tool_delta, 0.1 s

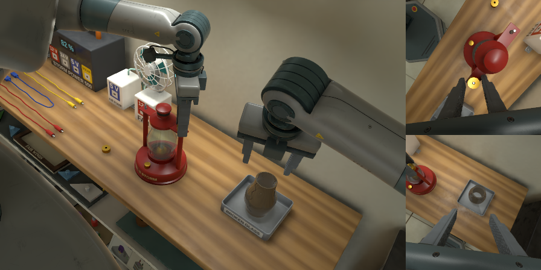R 182 501 489, 12 92 37, 95 0 -30, 72. L 10 599 689, 0 100 0, -11 0 99, 35. Camera 793, 7 67 74, 99 -11 0

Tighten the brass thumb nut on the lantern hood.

R500500500 L500500500500500433500
